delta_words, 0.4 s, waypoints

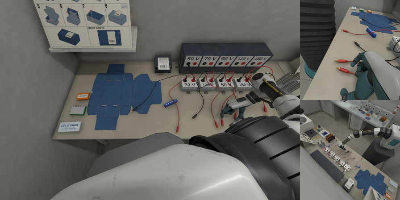R 453 677 264, -9 88 -46, -98 0 19, 43, tips 15 7 118, 15 87 120, 6 44 74, -10 41 66, -21 39 60. Base. Head -20 60. Camera 714, 0 87 49, 100 0 0

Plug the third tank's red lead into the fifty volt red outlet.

R left 8 down 21 near 21 cw 1 open 1t499500501i500499499m500500500r500500500l499500500 B500500500
